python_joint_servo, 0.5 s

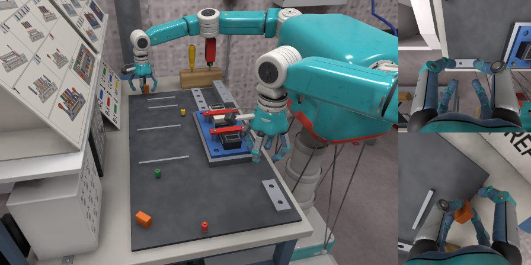R joints 81 44 -83 40 -82 78 -66, 630 -368 42, 5 -1 -100, -20 -98 0, 14, tips 0 -10 123, 39 0 123, 0 18 126, -39 0 123. L joints 98 85 -82 122 -70 87 11, 370 309 199, 0 0 -100, 71 -71 0, 45, tips 0 29 123, 29 0 123, 0 -29 123, -29 0 123. Torso joints 458. Base. Camera 625 780 636, -17 -79 -60, -98 21 1
right.servo_j([1.410, 0.760, -1.441, 0.707, -1.436, 1.364, -1.159])
right.gripper.move(0.014)
right.move_thumb(0.000, -0.010, 0.123)
right.move_index(0.039, 0.000, 0.123)
right.move_middle(0.000, 0.018, 0.126)
right.move_ring(-0.039, 0.000, 0.123)
left.servo_j([1.713, 1.491, -1.425, 2.137, -1.219, 1.512, 0.198])
left.gripper.move(0.045)
left.move_thumb(0.000, 0.029, 0.123)
left.move_index(0.029, 0.000, 0.123)
left.move_middle(0.000, -0.029, 0.123)
left.move_ring(-0.029, 0.000, 0.123)
torso.move(0.458)
base.move(0.000, 0.000, 0.000)

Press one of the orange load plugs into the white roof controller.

right.servo_j([1.442, 1.001, -1.497, 1.302, -1.445, 1.328, -0.872])
right.gripper.move(0.001)
right.move_thumb(0.000, -0.005, 0.120)
right.move_middle(0.000, 0.010, 0.123)
left.gripper.move(0.044)
left.move_thumb(0.000, 0.030, 0.123)
left.move_middle(0.000, -0.029, 0.124)
